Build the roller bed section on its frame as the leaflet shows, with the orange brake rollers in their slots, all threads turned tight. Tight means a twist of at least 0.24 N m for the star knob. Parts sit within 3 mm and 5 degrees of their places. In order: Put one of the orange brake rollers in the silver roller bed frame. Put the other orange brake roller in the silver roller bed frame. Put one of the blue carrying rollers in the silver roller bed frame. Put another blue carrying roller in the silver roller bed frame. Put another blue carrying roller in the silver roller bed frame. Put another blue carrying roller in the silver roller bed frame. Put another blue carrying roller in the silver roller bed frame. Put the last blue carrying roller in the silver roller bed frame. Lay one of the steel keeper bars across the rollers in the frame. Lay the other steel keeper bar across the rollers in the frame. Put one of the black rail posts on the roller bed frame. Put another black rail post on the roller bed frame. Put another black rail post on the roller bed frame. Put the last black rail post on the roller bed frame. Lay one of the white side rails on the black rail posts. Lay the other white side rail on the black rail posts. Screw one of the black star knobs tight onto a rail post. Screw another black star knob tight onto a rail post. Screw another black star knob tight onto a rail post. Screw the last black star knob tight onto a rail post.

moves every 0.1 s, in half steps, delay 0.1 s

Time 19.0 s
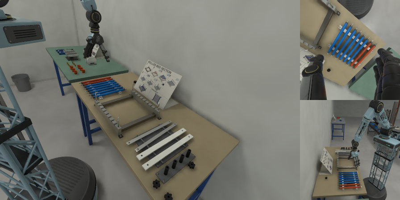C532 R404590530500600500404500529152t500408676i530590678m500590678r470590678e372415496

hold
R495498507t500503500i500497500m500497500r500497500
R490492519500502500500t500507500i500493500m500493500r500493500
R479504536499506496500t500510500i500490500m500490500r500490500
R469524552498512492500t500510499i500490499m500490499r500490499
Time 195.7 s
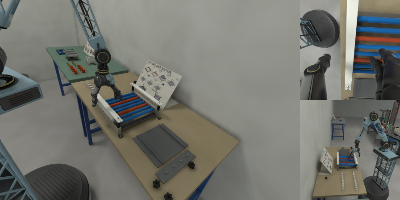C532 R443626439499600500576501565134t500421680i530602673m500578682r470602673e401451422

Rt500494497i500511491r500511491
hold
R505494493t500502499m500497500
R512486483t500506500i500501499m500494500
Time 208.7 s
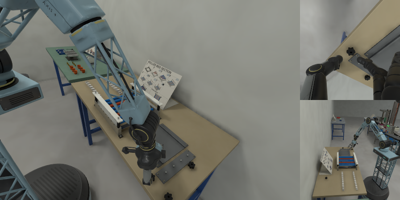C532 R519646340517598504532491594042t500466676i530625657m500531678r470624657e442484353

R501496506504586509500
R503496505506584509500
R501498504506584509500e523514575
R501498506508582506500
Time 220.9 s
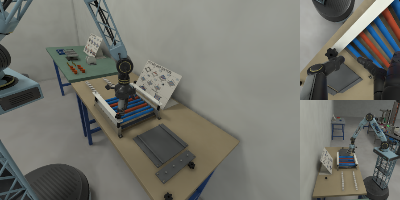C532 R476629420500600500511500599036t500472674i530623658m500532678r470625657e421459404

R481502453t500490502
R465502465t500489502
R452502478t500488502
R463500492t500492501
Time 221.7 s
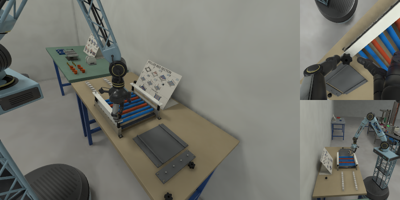C532 R470629410500600500511500599049t500459677i530623658m500532678r470625657e419457398

Rt500505499
R491500504t500505499
R476500514t500505499
R469500528t500506499
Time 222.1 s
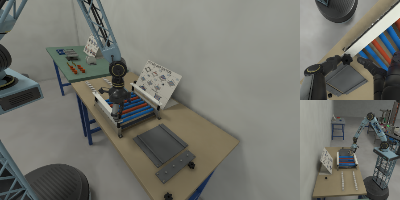C532 R470629410500600500511500599047t500461676i530623658m500532678r470625657e419456398

R476500538
R492500545t500507499
R511500547
R530500540t500508499
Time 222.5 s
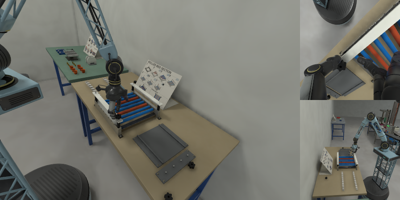C532 R464629416500600500511500599047t500461676i530623658m500532678r470625657e416456403

R543500527t500507499
R553500506t500504500
R548502487t500500501
R537502473t500497501
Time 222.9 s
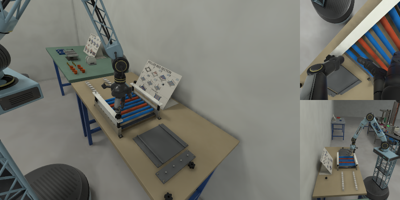C532 R472629422500600500511500599036t500472675i530623658m500532678r470625657e420459405

R524502462t500495501
R510502455t500493501
R491502453t500491502
R472500459t500489502
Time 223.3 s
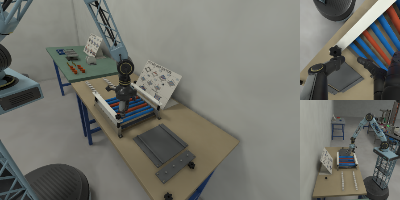C532 R477629417500600500511500599035t500473674i530623658m500532678r470625657e422459401

R457500473t500489502
R446502490t500491501
R453500511
R465500526t500499500
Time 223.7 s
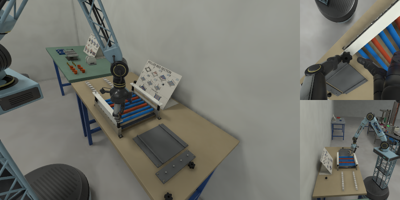C532 R470629411500600500510500599047t500461677i530623658m500532678r470625657e419457398

R476500536t500502500
R491500541t500504500e494502534
R508500543t500506499
R527500539t500508499
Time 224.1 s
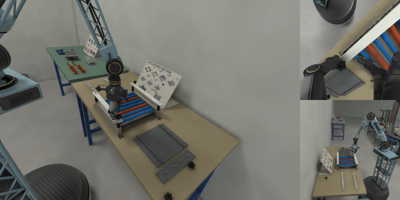C532 R465629417500600500511500599051t500457677i530623658m500532678r470625657e417456403

R545500527t500510498
R558500509t500510498
R561502488t500505499
R540504470t500500501
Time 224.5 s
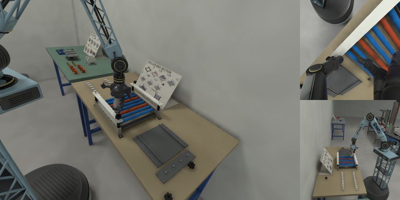C532 R470629423500600500513500599039t500469675i530623658m500532678r470625657e418458407

R524500460t500497501
R508500455t500494502
R493502452t500491502
R472502459t500489502
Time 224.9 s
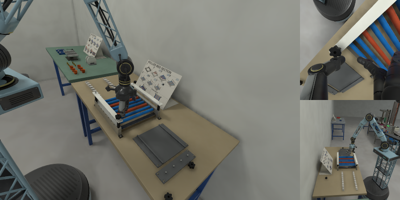C532 R477629417500600500511500599035t500474674i530623658m500532678r470625657e421459403

R456502471t500488502
R444502488t500490502
R451500509t500495501
R463500525t500499500
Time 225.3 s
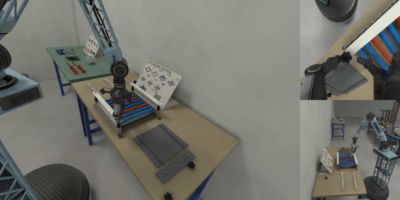C532 R469629411500600500510500599048t500460677i530623658m500532678r470625657e418456399

R476502536t500502500
R484500537t500505500
R485498524t500506499
R486496501500492500500t500508499
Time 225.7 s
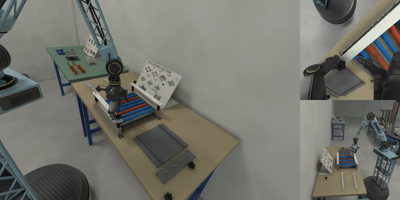C532 R464630417500600500511500599050t500458677i530623658m500532678r470625657e416456403

R484498477500478500500t500507499
R495500458500468502500
R514500452500464502500
R529500458500452500500
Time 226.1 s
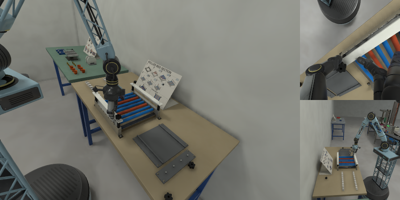C532 R462629414500600500498500600043t500465676i530623658m500532678r470625657e416455400

R533500476500436500500
R529500491500422500500
R523500501500414500500
R513500503500428500500
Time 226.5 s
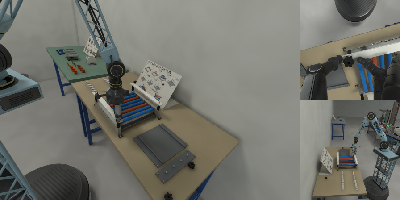C532 R468629408500600500455500589042t500466676i530623658m500532678r470625657e420456390

R507500503500464498500
hold
R498500502
hold
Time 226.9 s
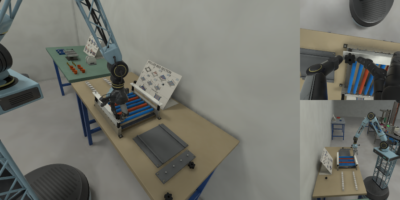C532 R470629408500600500429500570042t500466676i530623658m500532678r470625657e421457386

hold
R498500500500494502500
R498500500500490502500t500502500m500499500
R498502500500488500500t500506500m500495500
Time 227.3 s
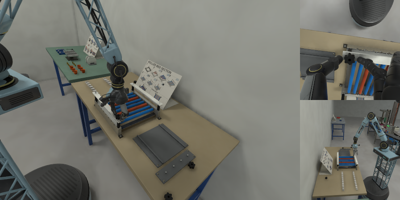C532 R469629408500600500428500569042t500466676i530623658m500532678r470625657e421457385

R498502500500488500500
Rt500505500m500495500
Rt500501500m500495500
Rm500496500
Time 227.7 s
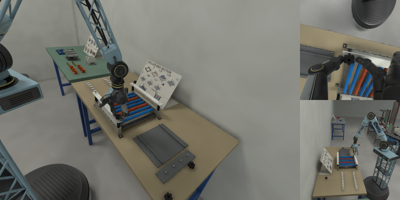C532 R469630408500600500423500564032t500471676i530623658m500527678r470625657e422458384

Rm500496500
Rm500495500
R500500500500502500500
R500500500500522500500t500502500m500499500
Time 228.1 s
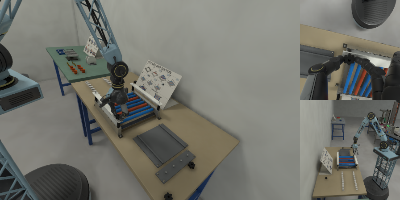C532 R469630408499600500423500564029t500470676i530623658m500522678r470625657e422458384

R500500500500550500500t500511497i500499500m500487495r500496503
R500500500500578500500t500520493i500496503m500474488r500493506
R500500502500596500500t500525490i500493506m500465483r500493506
R500498502500606500500i500493505r500492506
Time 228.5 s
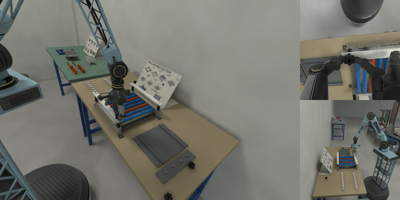C532 R469630408499600500455499589025t500473676i530617663m500521677r470620661e421457388

R500498500500608500500i500494504r500492506e488496556
R500498500498608500500i500495504r500492506
R498498500498608500500i500492505r500492505
R498498500500608500500t500524491r500492505
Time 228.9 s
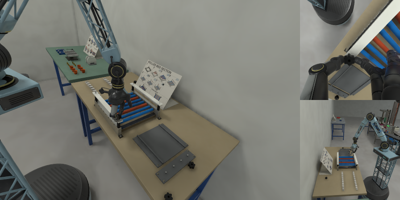C532 R470630408499600500532500595024t500473676i530611668m500521677r470611667e419457399

R498496500500606500500i500495503r500492505
R498496500498606502500i500496502r500492505
R498498500498606502500i500496502r500492504
R498498500500608500500
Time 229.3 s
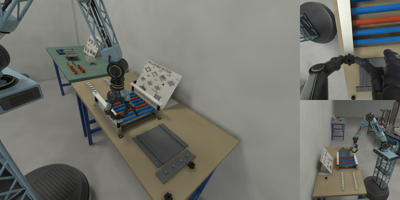C532 R470630408499600500589501545024t500473676i530603673m500521677r470602673e417458409

R496496501500604500500i500496502
R497496503498588500500i500496502r500497501
R498496502498566500500
R498496502500536500500
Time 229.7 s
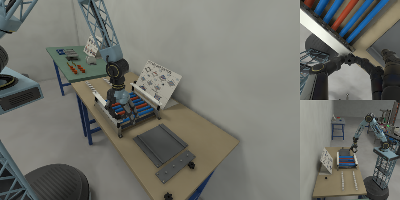C532 R470630408500600500597500477024t500474676i530599675m500521678r470596676e415459418

Rt500523491i500498501m500465483
R498496502500500502500
hold
hold
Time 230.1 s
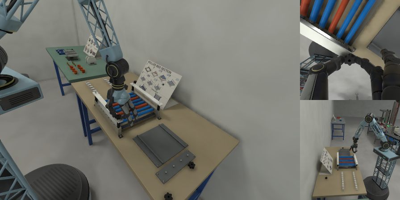C532 R470630408500600500594500467024t500473676i530597676m500521678r470595676e415460420

R497496503500524500500
R497496503500550500500
R497496503500578502500
R497496503500594502500
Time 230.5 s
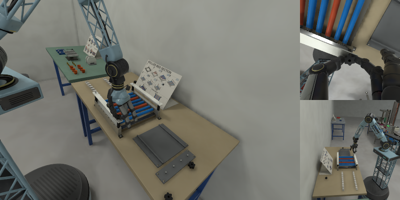C532 R470630408500600500579500439024t500474676i530597676m500521678r470595676e414461425

R499496504500588502500
R499496504500568500500
R499496504500538500500
hold
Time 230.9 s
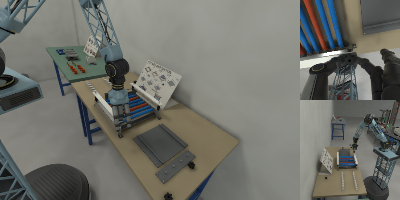C532 R470630408500600500542500409024t500474676i530597676m500522678r470595676e413463432

hold
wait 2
Rt500512496m500481493
Rt500499500m500499500
Rm500500501
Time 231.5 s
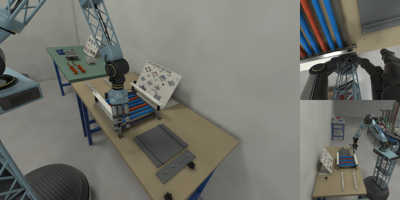C532 R470630408500600500540500408025t500474676i530597676m500522678r470595676e412463433

R498498502t500499500m500499500
Rt500499500m500499499
Rt500498500
Rt500495500i500502499m500503499r500502499
Rt500492500i500514492m500508499r500515492
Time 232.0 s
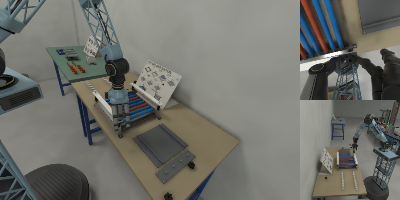C532 R470630408500600500540500408030t500472676i530597676m500526679r470595676e412463433

Ri500517490m500509499r500517491
Rt500496500i500516490m500506499r500516490
Ri500514490m500502500r500515489
Ri500512491r500513490
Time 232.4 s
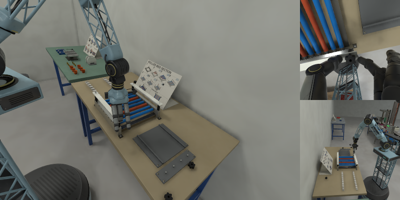C532 R469630408500600500540500408045t500465676i530612667m500534678r470611668e412463433

Rr500509493
Ri500504496m500499500r500505496
Ri500503497
Ri500504496
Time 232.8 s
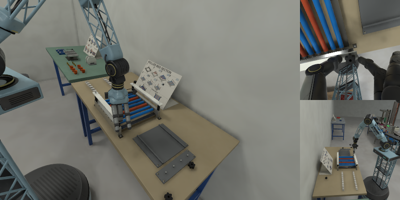C532 R469630408500600500540500408045t500465676i530621660m500534678r470623658e412463433

Ri500503497r500501499
Ri500505496
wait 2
R500500500500480500500t500503500i500501499m500497500
R500500500500462500500t500505500m500496500
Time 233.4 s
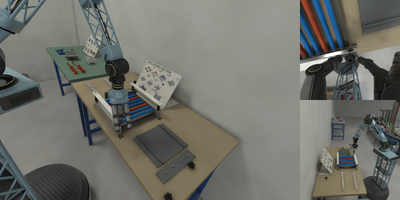C532 R469630408500600500540500408045t500465676i530625657m500533678r470624657e412463433

R502498500500470500500m500496500
R500498500500488500500t500505500m500496500
Rt500505500m500496500
Rt500505500m500496500
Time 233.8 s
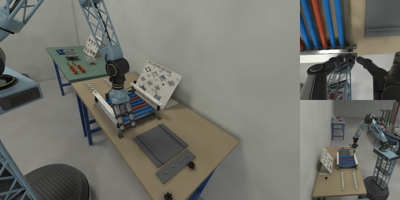C532 R470629408500600500556500417036t500469676i530625657m500529678r470624657e413462430

Rt500505500m500496500
Rt500505500m500496500
Rt500499500m500500501
R500500500500504500500t500508497i500497503m500488496r500497503
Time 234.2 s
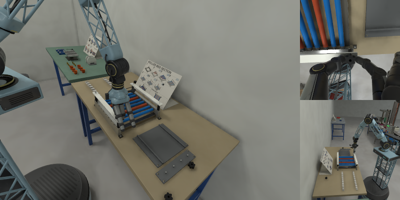C532 R469629408500600500556500417028t500474676i530625657m500526678r470624657e413462430

R500502500500524500500t500516494i500494506m500474490r500494505
R500502500500550500500t500524490i500493506m500465483r500493506e495512530
R498500500500576500500i500492506m500467485r500492506
R498500500500592500500t500523491i500492506m500466485r500492506
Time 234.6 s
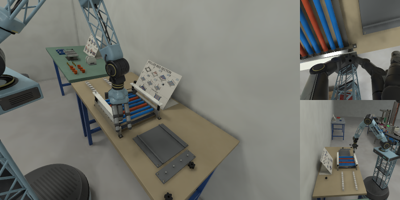C532 R470630408500600500527500404024t500476675i530618663m500524677r470618663e412464435

R498498500500588500500i500492506r500492506
R498498500500574500500i500492505r500492505
R498500500500546500500i500492505m500465484r500492505
R500500500500522502500i500492505r500492505
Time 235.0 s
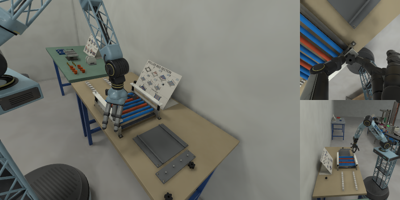C532 R469630408500600500479500402025t500475675i530608670m500524678r470608669e410467442

Ri500492505r500492505
Ri500493504r500492505
hold
hold
